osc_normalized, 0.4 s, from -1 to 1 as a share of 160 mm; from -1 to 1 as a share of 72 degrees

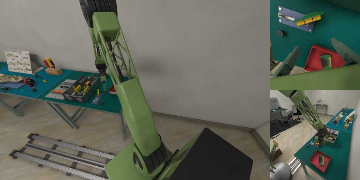R 764 -69 90, -3 10 -99, 94 -33 -6, 104. Camera 5 142 693, 57 -47 -67, -63 -78 0

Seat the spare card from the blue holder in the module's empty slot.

[0.122, 0.399, -0.016, 0.045, 0.011, 0.000, -0.99]
